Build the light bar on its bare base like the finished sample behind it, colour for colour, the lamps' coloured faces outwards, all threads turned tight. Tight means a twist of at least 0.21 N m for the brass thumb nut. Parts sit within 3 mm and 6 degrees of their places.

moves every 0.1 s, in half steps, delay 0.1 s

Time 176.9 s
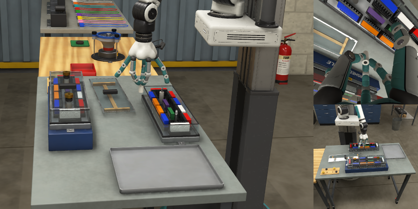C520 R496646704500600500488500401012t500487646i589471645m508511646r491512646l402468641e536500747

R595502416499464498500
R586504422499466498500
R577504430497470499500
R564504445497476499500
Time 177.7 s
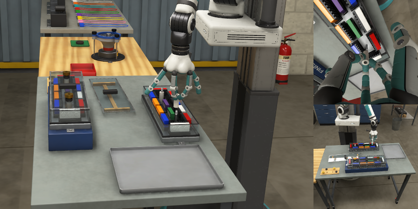C520 R525649677499600501526501403012t500487646i589471645m508511646r491512646l402468641e550503732

hold
hold
hold
hold
R499498503
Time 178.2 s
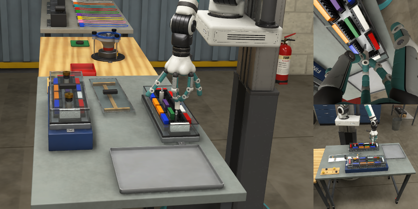C520 R525650677500600500526500403012t500487646i589471645m508511646r491512646l402468641e550504731

hold
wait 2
R502500504r510490492
R502504504499500503500
R502508504500500504500
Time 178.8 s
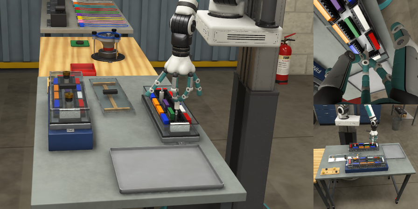C520 R525650677500600500526500403012t500487646i589471645m508511646r491512646l402468641e550504731

R503508501
R501508502
R501510502
R502510504
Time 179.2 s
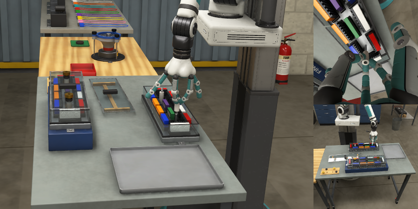C520 R525652677498600500526500403012t500487646i589471645m508511646r491512646l402468641e550505730

R501510502
R501510502
R501510502
R501508502
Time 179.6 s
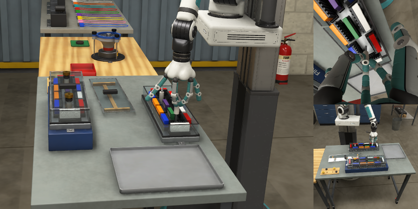C520 R525655677498600500526500403012t500487646i589471645m508511646r491512646l402468641e550507729

R502508504
R502510504
R501510502
R501510502
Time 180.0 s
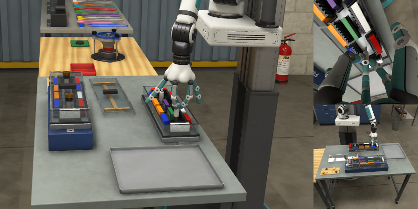C520 R525657677498600500526500403012t500487646i589471645m508511646r491512646l402468641e549508727

R501510502
R501510502
R501510502
R502510504
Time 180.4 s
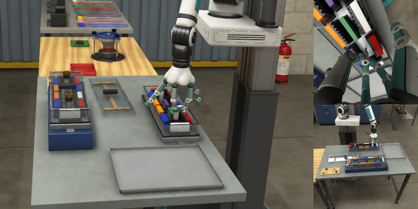C520 R525660677498600500526500403012t500487646i589471645m508511646r491512646l402468641e548510726

R502508504
R501508502
R501510502
R501510502
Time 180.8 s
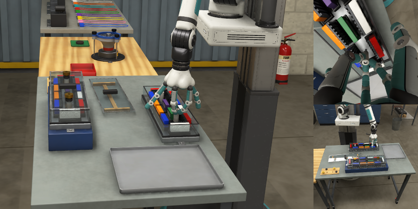C520 R525662677498600500526500403012t500487646i589471645m508511646r491512646l402468641e548511725

R501510502
R501508502
R501508502
R501510502
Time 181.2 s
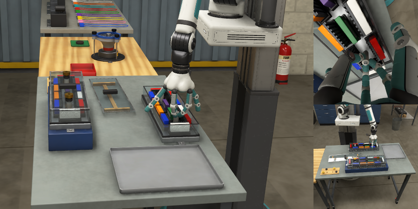C520 R525665677498600500526500403012t500487646i589471645m508511646r491512646l402468641e547513723

R503510501
R503510501
R501508502
hold
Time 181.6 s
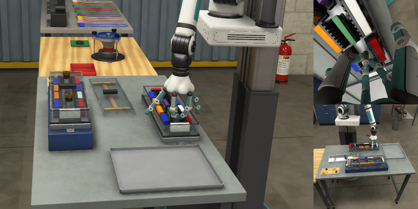C520 R525667677498600500526500403012t500487646i589471645m508511646r491512646l402468641e547515722

hold
hold
Rt500508495m494494495r507493495l499500499
Rt500502499m499498499r502498499l499500500
R502496504t500499500m500501500r500501500
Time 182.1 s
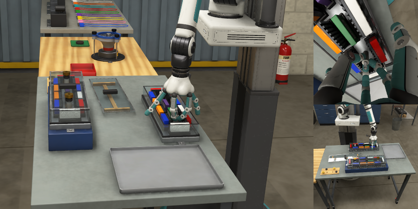C520 R525668677498600500526500403012t500487646i589471645m508512646r491512646l403468642e546515722

Rr500501500
R501498502m500501500r500501500
R501496502t500499499r500501499l501500501
R501482502t500496499m502503499r498503499l500500501
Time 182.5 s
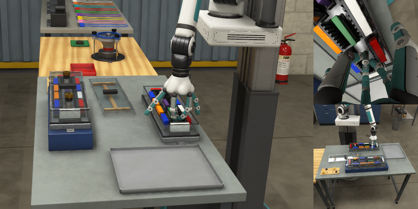C520 R525667677498600500526500403016t500485646i589471645m509513647r490514647l401468641e546515722

R501466502t500494500i510497495m503505499r497504499l494498496
R501452502i516495491m503504500r497503500l490497492
R501444502i516495490m502502501r499501501l492497494
R503452501i512496491
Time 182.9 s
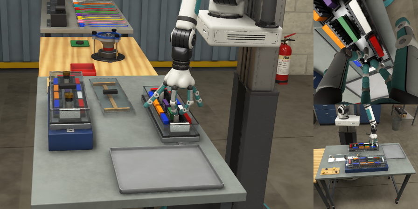C520 R525660677498600500526500403026t500479646i600467639m512517646r488517646l397467637e548511725

R503466503i509497493l496499497
R501482502i506498495l495499496
Ri504499497l495498496
R501498502
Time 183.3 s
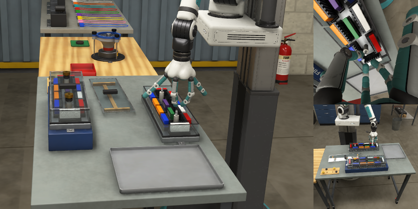C520 R525654677498600500526500403026t500479646i612464630m512517647r488517647l391465633e550506729

Rl497499497
Rt500500501
Rt500490504i497501503m506508503r494508503l502501502
Rt500471506i488504509m519526506r481526506l512504509
Rt500447503i479507514m532544503r468544503l521507514
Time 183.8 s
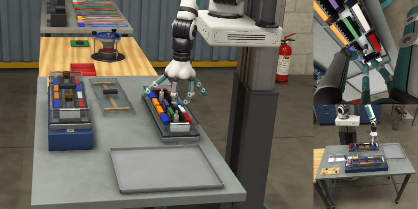C520 R525654677498600500526500403030t500476648i612464630m513519647r487518647l388464630e550506729

Rt500447498i478507513m533546497r467546497l522507513
Rt500463494i485505508m523532493r477532493l515505508
Rt500482495
Rt500492497r495506497
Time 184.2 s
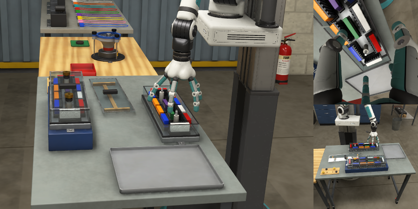C520 R525654677498600500526500403149t500417649i589471645m548567649r452567649l411471645e550506729

Rt500497499m502502499
Rr499501500
R494496511t500507500i496501500m498497500r503497500l505501500
R482490525500498500500t500511500i493502500m495493500r505493500l508502500
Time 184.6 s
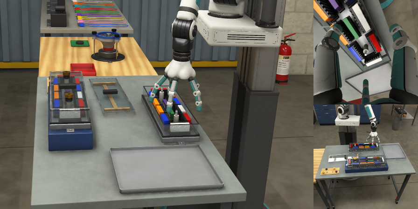C520 R525654677498600500526500403158t500410647i586472646m553573646r447573646l414472646e550506730

R468486546t500511500i491503500m494492500r506492500l509503500
R453488568t500509500i490503500m494492500r506492500l509503500
R439490582t500506500i490503500m494492500r506492500l510503500
R431492594t500505500i490503500m494491500r506491500l510503500
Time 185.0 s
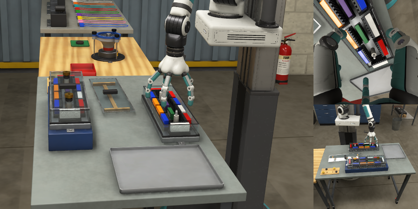C520 R518652686498600500527500404140t500423647i576475647m546564647r454564647l425475647e547503735

R427494598t500504500i490503500m494491500r506491500l510504500
R427496600502502499500t500505499i490503500m493491500r506491500l511504500
R430498597t500506499i489504500m493491500r507491500l511504500
R433498593500502500500t500508500i489504500m493491500r507491500l511503500
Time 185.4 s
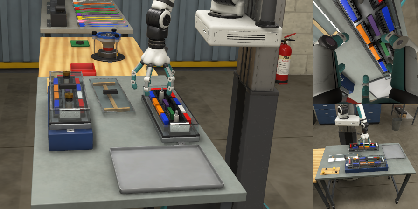C520 R503651706499600500526500404118t500430647i563479647m539553647r461553647l437480646e538500745

R433498589500502500500t500508500i489504500m493491500r507491500l511503500
R437500587503504501500t500509500i489504500m493491500r507491500l511503500
R440502584t500509500i490503500m497495500r503496500l510503500
R442504579t500509500i495501500m497496500r503496500l505502500
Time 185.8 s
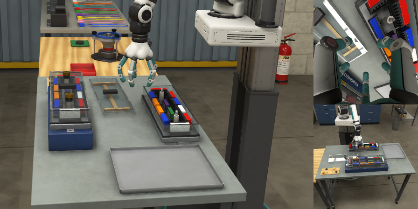C520 R488651726500600500525500403093t500440647i550484647m530542647r470542647l450484646e531500755

R445506575500502500500t500509500i496501500m498497500r502496500l503501500
R447510575t500505500m498497500
R452512570t500505500
R454514565t500502499i497501499m498497499r502498499l503501499
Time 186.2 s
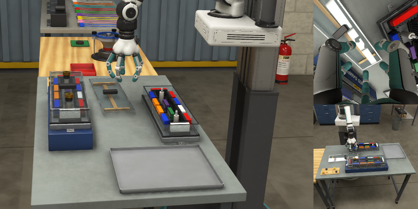C520 R475653742500600499523499403079t500450647i544486647m527538647r472537647l456485647e523502763

R459518557t500506499i491503498m494492498r506492498l509503498
R465524550t500502500i501500500m501500500r500501500l500500501
R473528540t500503500i498501500m499498500r502498500l503501500
R481528532t500499501i504499501m503504501r497504501l496499501
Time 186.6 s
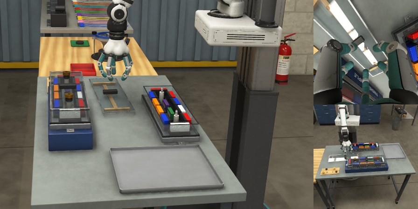C520 R466657754500600500523500403068t500455646i539487646m524533646r476533646l461487646e516506769

R484528524
R490528517
R494526511
R499520507
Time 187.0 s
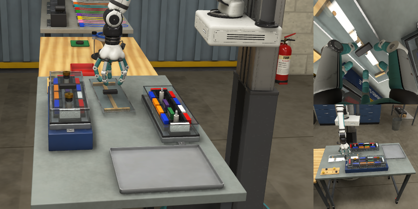C520 R462664760500600500523500403075t500454647i542486647m527536647r473536647l458486647e510512771

R500514504500498500500
R502512504
R501510502
hold
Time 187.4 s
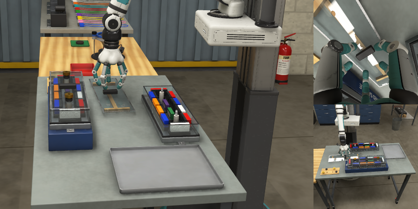C520 R461668760500600500524500403075t500454647i542486647m527537647r473537647l457486647e508515771

hold
hold
R503512501
R503528501
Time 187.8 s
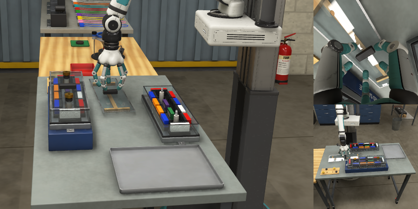C520 R461669760500600500524500403075t500454647i542486647m527537647r473537647l457486647e507515770

R503532501
R501526502
R503514501
hold
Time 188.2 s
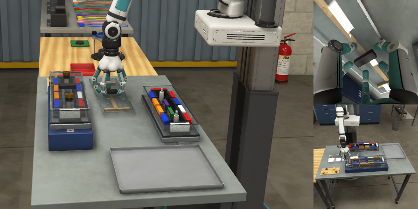C520 R461675760500600500524500403075t500454647i543486647m527537647r473537647l457486647e504520770

hold
R502498504t500502500i498500500m499499500r501498500l502501500
Rt500505500i495501500m497496500r503496500l505502500
Rt500505500r503496500
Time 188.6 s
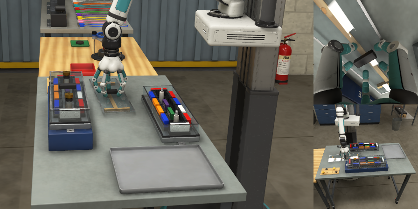C520 R461675760500600500524500403072t500456647i541486647m526535647r474535647l459487647e504520770

Rt500505500i495502500m497496500r503496500l505501500
Rt500505500i495502500m497496500r503496500l505501500
Rt500505500i495502500m497496500r503496500l505501500
Rt500505500i500501500m497496500r503496500l500500499
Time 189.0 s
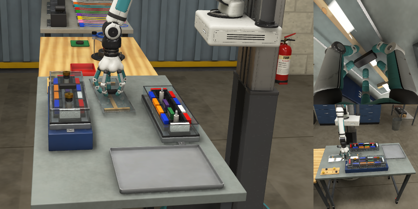C520 R461675760500600500524500403060t500462647i537488647m523531647r477531647l463488647e504520770

Rt500505500i500500499m497496500r503496500l499500500
Rt500505500m497496500r503496500
Rt500505500m497496500r503496500
Rt500505500m497496500r503496500l501500500
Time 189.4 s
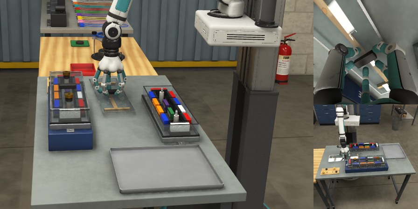C520 R461675760500600500524500403048t500469647i537488646m519526647r481526647l462488647e504520770

Rt500505500i500499500m497496500r503496500
Rt500505500m497496500r503496500
Rt500505500m497496500r503496500
Rt500505500m497496500r503496500
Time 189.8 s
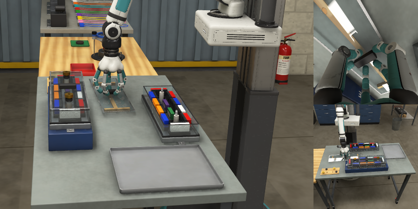C520 R461675760500600500524500403037t500475647i537488646m516522647r484522647l462488647e504520770

Rt500505500m497496500r503496500
Rt500505500m497496500r503496500
Rt500506500m497496500r504495500
Rt500500499m497496500r504495500
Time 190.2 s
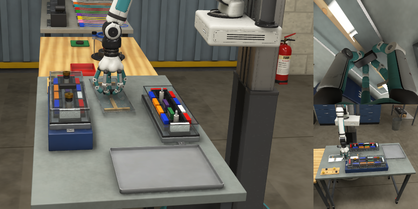C520 R461675760500600500524500403025t500480647i537488646m513517647r487517647l462488647e504520770

Rt500502499i499500500m499498499r501498499l502500499
Rt500511494i487505496m492489492r508489492l515504495
Rt500521488i474509489m486480484r515480483l527509488
Rt500526484i467511483m482474478r519474477l533511483
Rr517474478l532509484
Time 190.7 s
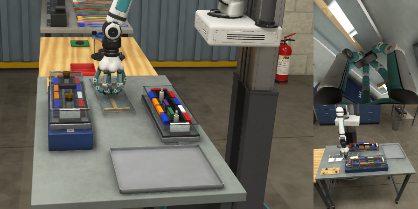C520 R461675760500600500524500403019t500482646i535489646m510515646r491515646l465489646e504520770

Rt500523485i468509484m484474479r516474478
Rr515474478l532507484
Ri468508484m485474479
R501494502
R501480502
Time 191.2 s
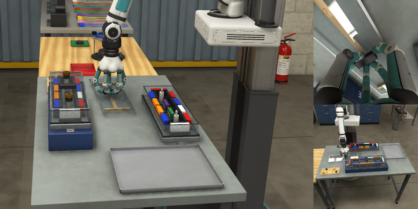C520 R461675760500600500524500403018t500483646i535490646m509514645r491514645l465490646e504520770

R503462501m486474480r514474479
R506436498500502500500
R512416493
R530410474500502500500
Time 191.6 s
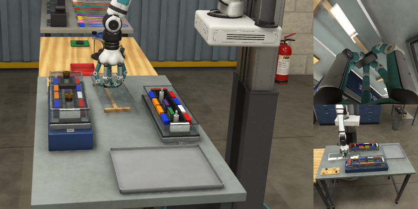C520 R462666760500600500523500403018t500483646i535489646m509514645r491514645l465490646e508515770

R551418457500506500500
R568438441500506500500i468508483m487474480r513474480l533507484
R580458432500506500500
R584474425
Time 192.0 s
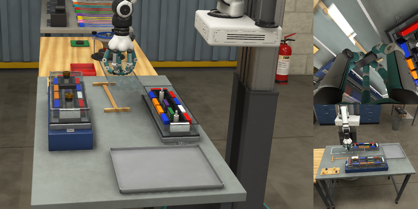C520 R474650749500600500520501402018t500483646i535489646m509514645r491514645l465490646e522501767

R585486425497504499500
R587494424
R587496424m488475481r512474481l533507483
R587498424
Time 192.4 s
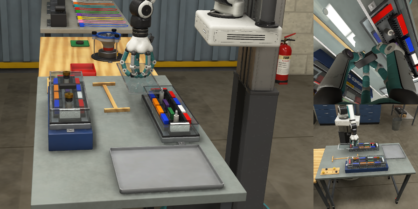C520 R492648732499600500517500402018t500483646i535489646m509514645r491514645l465489646e533496760

R587500424
R585502425
R581504429499498498500
R568510441
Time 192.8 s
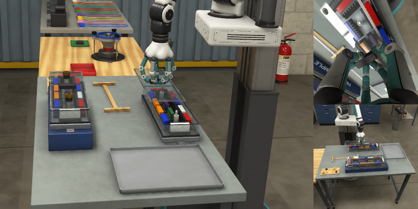C520 R510648716499600500518500402018t500483646i535489646m509514645r491514645l465489646e542495751

R552516454
R530522474i467508483m489475482r511474482
R512522493
R501514502
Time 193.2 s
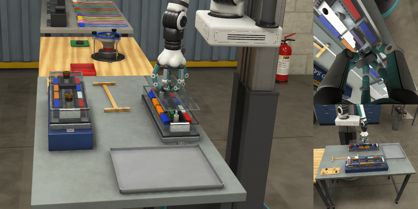C520 R520653707500600500518500402018t500482646i535489646m509514645r491514645l465489646e546497744

hold
hold
Ri466508482m490475483r510475482
hold
R503502501501498502500
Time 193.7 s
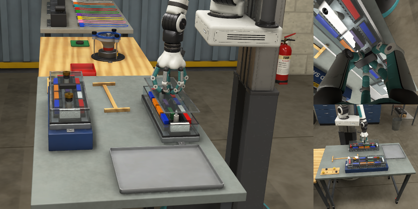C520 R519654707500600500518500402018t500482646i535489646m509514645r491514645l465489646e544499742

R502506499
R502508499503498501500
R500508500
R501508502501500502500
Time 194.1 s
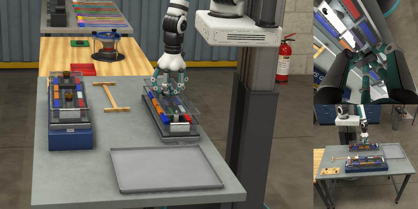C520 R519656707499600501519501402018t500482646i535489646m509514645r491514645l465489646e544500741

R501506502501500502500t500524484i466507481m491475483l534507482
R502506504r509475482
R503508503
R503510501
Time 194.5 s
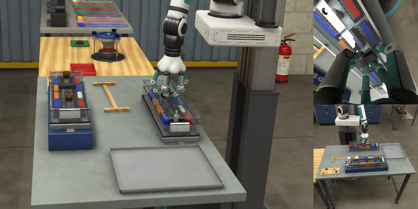C520 R519658707499600502520502402018t500482646i535489646m509514645r491514645l465489646e543501739

R501508502m492475484r509475483
R501508502
R501508502
R501508502
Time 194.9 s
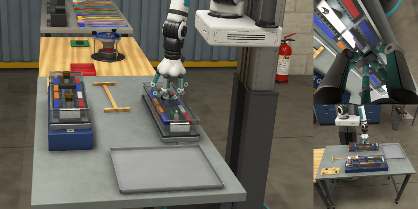C520 R519661707499600502520502402018t500482646i535489646m509514645r491514645l465489646e542503737

R501508502r508475484
R501496502
R503494501
Ri467507482m493476484
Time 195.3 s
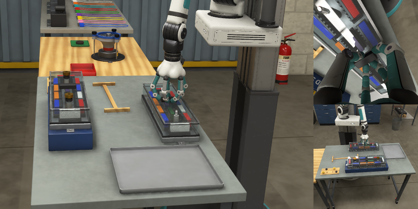C520 R519662707499600502520502402018t500482646i535489645m509514645r491514646l465489646e541504737

hold
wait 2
R501502502
R501508502t500525484m494476485r507476484l534507482
hold
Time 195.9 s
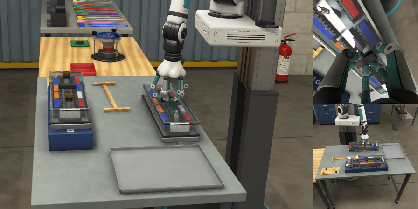C520 R519662707499600502520502402018t500482646i535489645m509514645r490513646l465489646e541504736

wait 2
R501502502t500517490i475505491m495484491r505485491l523504491
Rt500501500i496498501m505497501r495497501l505498502
Rt500466508i535486505m519520508r478524508l467487505
R502504504t500444505i563479494m534545506r465547505l437480494
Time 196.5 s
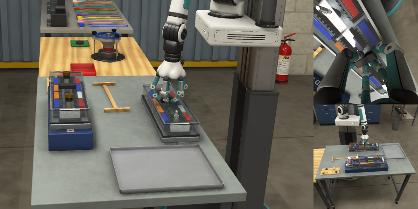C520 R519662707499600502520502402022t500479647i536488647m511514646r489514647l464487648e541505736

Rt500441500i572478483m538557499r467549501l428478482
Rt500463494i550486484m530546495r475538497
Rt500479494i549487480m522536492r485523494
Rt500490497i551487476m509513495l490497492
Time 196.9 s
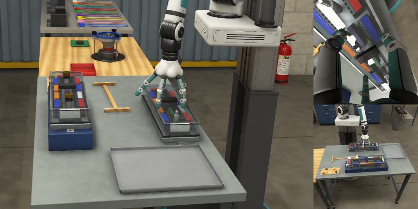C520 R517661705499600501520501402146t500418649i563476652m548566649r454563650l394465635e541504737

Ri555487472m503504498r495507497
Rt500497499i559486467
R519508520t500507499i557486469m498497500r501499499
R519490520t500511500i551488475m496495501r503496500
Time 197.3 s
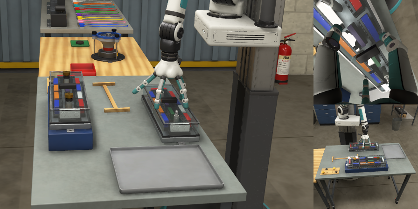C520 R517661705499600501520501402158t500410647i564475652m553573646r447572647l387463629e541504736

R517468525t500512500i549488476m495493500r505493500
R495438519499506503500t500508500i525494483m494492500r506492500
R467422520498510501500t500506500m494491500r506492500
R440420532500514500500t500504500m494491500r506492500
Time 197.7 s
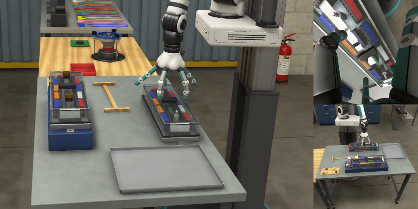C520 R517652709498600502518502402140t500424647i612464630m546564647r454563647l387463629e544499742

R421426544500518500500t500504500m494491500r506492500
R409440552500520500500t500505500m493491500r506491500
R404456556500520500500t500506500m493491500r506491500
R400468557500520500500t500507500m493491500r507491500
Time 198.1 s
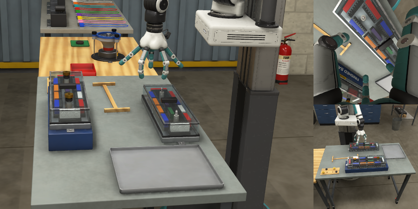C520 R500638718499600501504501400118t500430647i612464631m539553647r461553647l387463629e545492756

R401478559500518500500t500508500m493491500r507491500
R403486558501516502500t500508500m493491500r507491500
R404490556501514502500t500508500m493491500r507491500
R408494554501512502500t500508500m493491498r507491498
